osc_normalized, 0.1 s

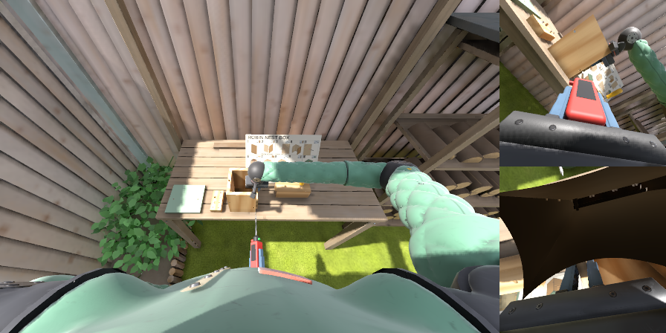R 592 -36 855, 16 0 -99, 1 100 0, 15. L 283 -30 832, 100 0 0, 0 -71 70, 42. Base. Head 0 52. Camera 134 -1 1643, 61 0 -79, 0 -100 0

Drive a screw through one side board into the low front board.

[0.000, 0.000, -0.006, 0.000, 0.000, 0.000, 0.99, 0.000, 0.000, 0.000, 0.000, 0.000, 0.000, 0.42, 0.000, 0.000, 0.000, 0.000, 0.000]
